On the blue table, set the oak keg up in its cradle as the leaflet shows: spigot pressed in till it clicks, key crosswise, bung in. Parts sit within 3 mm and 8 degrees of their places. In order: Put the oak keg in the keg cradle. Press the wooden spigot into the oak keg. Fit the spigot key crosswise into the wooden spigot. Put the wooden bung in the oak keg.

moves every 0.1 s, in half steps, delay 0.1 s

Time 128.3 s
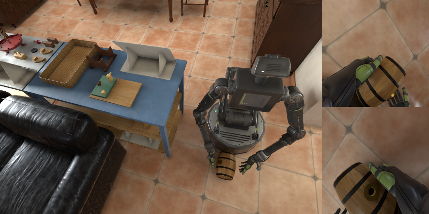C558 R590920351581545463449585490023t569587587i531621615m505630621r480622615l456603600e550829429 L624904342412545513462415537024t569413587i531378614m506370621r480378616l456397600e712823380

R504528499 L496508501
R502518498 L498506502
R502508500
R502502500
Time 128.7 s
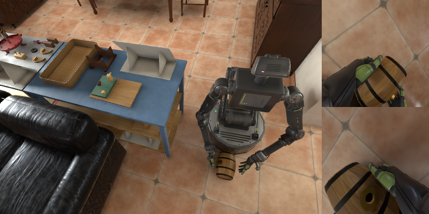C558 R591925351581545463449585490023t569587587i531621615m505630621r480622615l456603600e554830426 L624906343412546512462415537024t569413587i531378614m506370621r480378616l456397600e711823380

hold
hold
R501498496 L496500499
R505498495 L490500500
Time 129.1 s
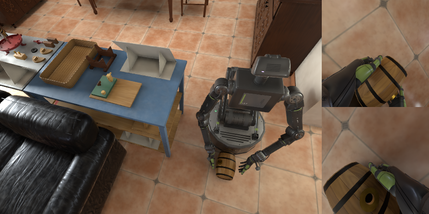C558 R591925350581545463448585490023t569587587i531621615m505630621r480622615l456603600e554830425 L623906343412546512462415537024t569413587i531378614m506370621r480378616l456397600e711823380

R509498491 L484498500
R512496490 L482498501
R512494488 L479500503502500500500
R514494490 L479502503
